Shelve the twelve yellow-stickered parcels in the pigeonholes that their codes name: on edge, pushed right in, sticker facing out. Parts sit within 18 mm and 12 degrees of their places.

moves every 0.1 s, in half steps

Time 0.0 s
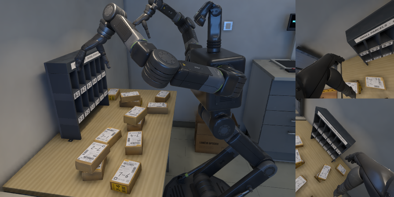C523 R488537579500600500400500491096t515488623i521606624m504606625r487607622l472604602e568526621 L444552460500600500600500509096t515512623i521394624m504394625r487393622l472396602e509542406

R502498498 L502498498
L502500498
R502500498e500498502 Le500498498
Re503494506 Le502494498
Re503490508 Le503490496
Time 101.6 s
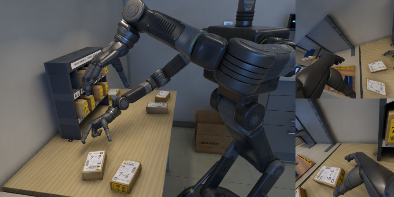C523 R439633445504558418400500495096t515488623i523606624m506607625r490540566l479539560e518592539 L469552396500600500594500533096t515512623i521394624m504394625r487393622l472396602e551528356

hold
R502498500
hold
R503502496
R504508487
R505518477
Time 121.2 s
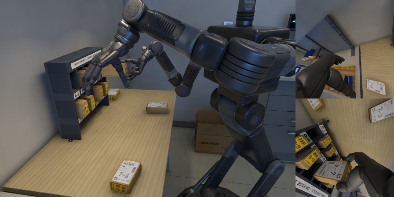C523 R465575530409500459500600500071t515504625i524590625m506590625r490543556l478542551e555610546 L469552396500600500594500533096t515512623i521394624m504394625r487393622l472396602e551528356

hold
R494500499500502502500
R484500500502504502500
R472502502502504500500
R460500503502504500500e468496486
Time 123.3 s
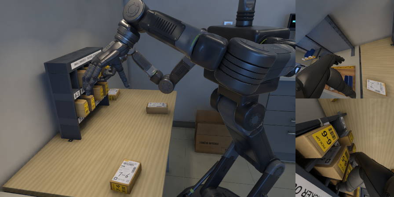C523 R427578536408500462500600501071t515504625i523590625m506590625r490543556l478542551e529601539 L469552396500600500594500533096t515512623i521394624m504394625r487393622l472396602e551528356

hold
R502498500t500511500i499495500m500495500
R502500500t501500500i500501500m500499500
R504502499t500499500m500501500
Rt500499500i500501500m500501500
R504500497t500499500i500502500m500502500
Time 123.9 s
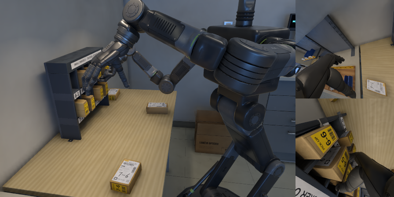C523 R427578537408500462500600501076t515501624i523592625m506592625r490543556l478542551e529602539 L469552396500600500594500533096t515512623i521394624m504394625r487393622l472396602e551528356

R506500497t500498500i500503500m500503500
R512498498t500492500i500508500m500508500r500500503l500499503
R518496498t500487498i500509500m500513500r500499504
R534494496t500489498i500507500r500497504l501498506
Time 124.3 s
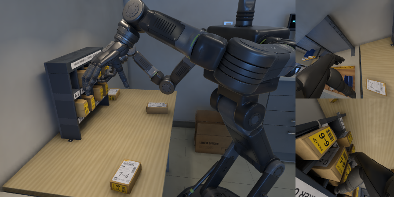C523 R428578537408500462500600501093t515493624i523601625m506601625r490542559l478541553e530602539 L469552396500600500594500533096t515512623i521394624m504394625r487393622l472396602e551528356

R550494496502494500500t500495499i500505499r500498505
R560494498507480495500r500499505l500500503
R561494502513466492500r500501503l500500502
R555496505517452490500r500500502l500500502e510480563
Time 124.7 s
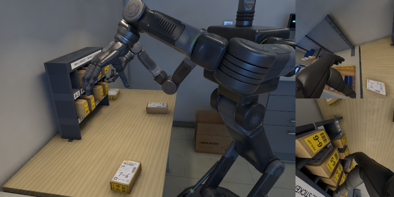C523 R439578536413505451502600506096t515487623i523606624m506606625r490540564l478540558e535604543 L469552396500600500594500533096t515512623i521394624m504394625r487393622l472396602e551528356

R553502505521442489500r500500502e508468574
R549506508523436491500e514454595
R550508510525434493500e525438612
R548510510528434494500e527424615
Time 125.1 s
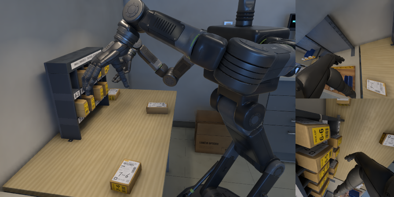C523 R450580536442520421503597523096t515488623i523606624m506606625r490540566l478539559e538595562 L469552396500600500594500533096t515512623i521394624m504394625r487393622l472396602e551528356

R547510508528436496500e526416604
R547514506526434499500e522408592
R543514506524436501500e516410573
R543516506527436505500e508426549
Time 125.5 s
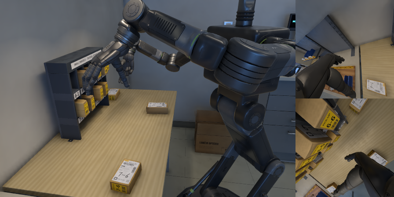C523 R461584538482537409489591539096t515488623i523606624m506606625r490540566l478540559e543577581 L469552396500600500594500533096t515512623i521394624m504394625r487393622l472396602e551528356

R543518504527436507500e505432540
R543520504525434509500e502446528
R543522504524434511500e502464518
R543522502522436513500
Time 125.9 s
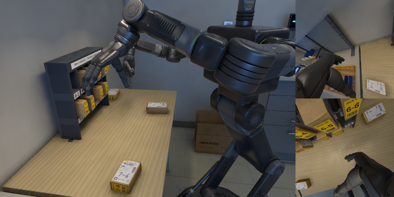C523 R471589539521553418464582544096t515488623i523606624m506606625r490540566l478540559e544566587 L469552396500600500594500533096t515512623i521394624m504394625r487393622l472396602e551528356

R545522502522436515500
R545524502520436517500
R545524502519436520500
R545526502517436522500
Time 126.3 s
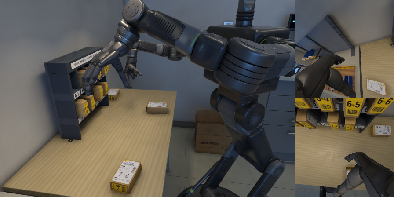C523 R480595541546568443437570533096t515488623i523606624m506606625r490540566l478540559e546565588 L469552396500600500594500533096t515512623i521394624m504394625r487393622l472396602e551528356

R545526502515436522500
R545528502513434523500
R545528502509436525500
R545530502507436525500
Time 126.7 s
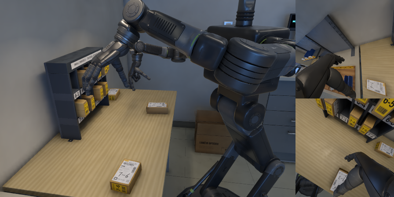C523 R489602543553581473417556504096t515488623i523606624m506606625r490540566l478540559e553569589 L469552396500600500594500533096t515512623i521394624m504394625r487393622l472396602e551528356

R545532504505436526500
R545532504503434526500
R545532504501436526500
R545534504497436527500
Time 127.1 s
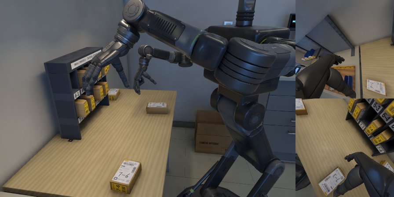C523 R498610545543590498415540466096t515488623i523606624m506606625r490540566l478540559e565577587 L469552396500600500594500533096t515512623i521394624m504394625r487393622l472396602e551528356

R543536506495436525500
R543538506493434525500
R541540509491436525500
R539542509489436524500
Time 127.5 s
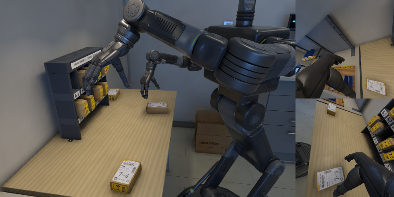C523 R506618547524597509434523429096t515488623i523606624m506606625r490540566l478540559e580582584 L469552396500600500594500533096t515512623i521394624m504394625r487393622l472396602e551528356

R535544507487434522500
R531546508484434520500
R525546507484438520500
R519540506486448516500
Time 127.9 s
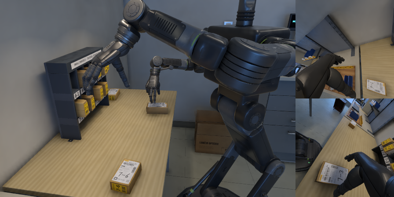C523 R512628549506600505470507405096t515488623i523606624m506606625r490540566l478540559e588584582 L469552396500600500594500533096t515512623i521394624m504394625r487393622l472396602e551528356

R510528503489460511500
R506516501493476505500
R502506500496488503500
hold
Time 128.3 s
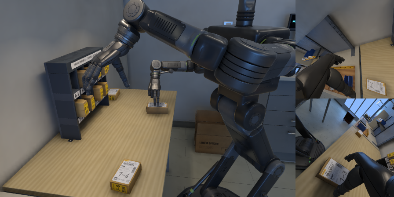C523 R513632549500600500489500401096t515488623i523606624m506606625r490540566l478540559e588585581 L469552396500600500594500533096t515512623i521394624m504394625r487393622l472396602e551528356

hold
R502498498
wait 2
R500500498
hold
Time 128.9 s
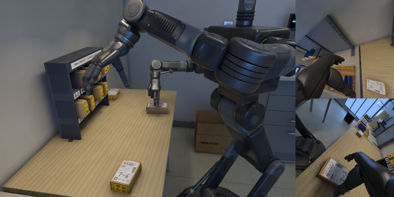C523 R513632549500600500489500401096t515488623i523606624m506606625r490540566l478540559e588585581 L469552396500600500594500533096t515512623i521394624m504394625r487393622l472396602e551528356

R500498498
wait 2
R500508498
R500522500
R500536500
